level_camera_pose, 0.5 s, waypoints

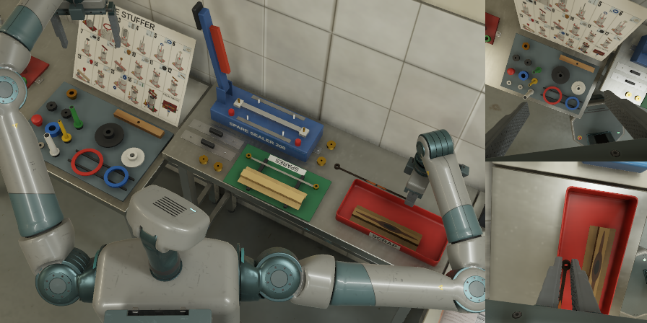R 433 1539 850, -1 100 1, -49 0 -87, 15. L -416 1255 1167, 0 100 0, 100 0 0, 128. Base. Camera 2447, -1 85 53, 100 2 0
R608885462499600501451500413015 L396814542500600500600500500128 B500500500

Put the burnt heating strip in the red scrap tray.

R626888447500600500451500413000 L396814542500600500600500501128
